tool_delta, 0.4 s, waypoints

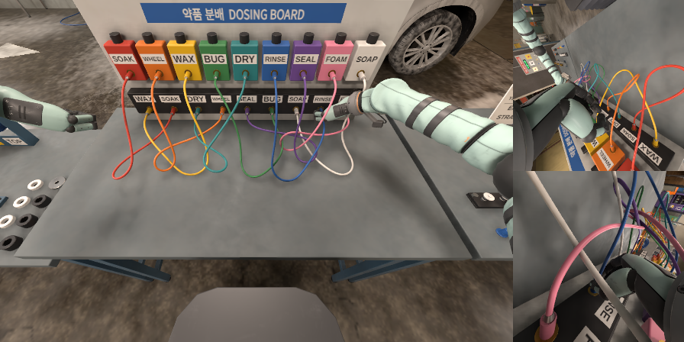R 232 410 543, -4 55 84, -93 28 -23, 3, tips 17 42 100, 14 60 95, 2 55 107. L -348 253 317, -1 59 80, -95 -27 18, 0, tips 14 -31 91, 15 -47 91, 5 -37 62. Base. Head 0 45. Camera 1329, 0 81 59, 100 0 0

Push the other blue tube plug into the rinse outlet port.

R502501500500501500521t496476502i500499500m500499500 L500500499t500500500i500500500m500500500 B500500500
